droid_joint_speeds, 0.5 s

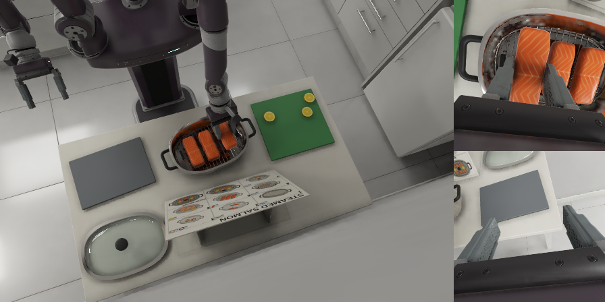R joints 100 -1 40 138 78 54 7, 211 -359 221, 80 0 -60, -4 -100 -5, 94. L joints -8 10 54 96 72 -6 120, 452 155 110, 38 4 -92, 8 -100 -1, 45. Torso joints 799. Base. Camera 818 -42 1128, -28 16 -95, 35 94 6

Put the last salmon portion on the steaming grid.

[0.00, 0.00, 0.00, 0.00, 0.00, 0.00, 0.00, 0.00, 0.01, -0.04, 0.62, -0.57, -0.14, 0.00, 0.14, 0.56, 0.000, 0.000, 0.000, 0.000]
